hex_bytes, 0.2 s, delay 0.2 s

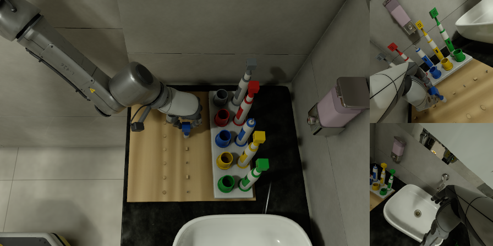R -3 538 -75, 0 100 0, 100 0 0, 104, tips 9 -10 133, 25 112 135, 7 113 135, -11 113 131. L 42 841 350, 8 100 0, -100 8 -2, 6, tips 16 -35 134, 17 -67 135, 7 -49 68, -11 -47 60. Camera 926, 4 92 39, 100 -5 0

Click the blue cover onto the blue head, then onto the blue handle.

7FD7F67FB80080080000080080080080080080080080080080080080080881084D800800800FFF8007FF80C800800800800800800800800800
